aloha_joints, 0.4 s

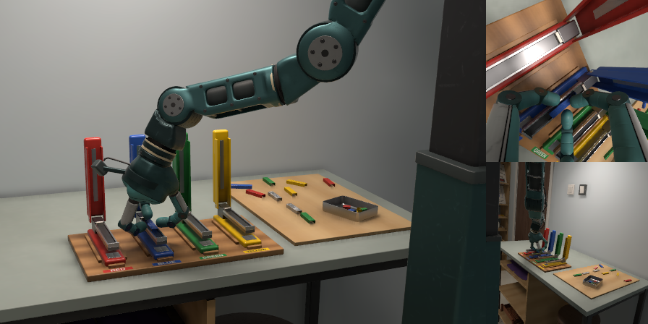R joints -55 20 54 17 -50 98, 377 356 48, 44 -10 -89, 45 -84 31, 20, tips 0 -21 136, 12 7 136, -17 10 137. Torso joints 836. Base. Camera -759 659 473, 89 -38 -25, -39 -92 3
[-0.953, 0.350, 0.939, 0.298, -0.879, 1.717, 0.13, 0.000, -0.021, 0.136, 0.012, 0.007, 0.136, -0.017, 0.010, 0.137, 0.836, 0.000, 0.000, 0.000]

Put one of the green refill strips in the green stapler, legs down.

[-0.952, 0.308, 1.063, 0.283, -0.954, 1.737, 0.15, 0.000, -0.020, 0.137, 0.015, 0.009, 0.136, -0.016, 0.009, 0.137, 0.836, 0.000, 0.000, 0.001]
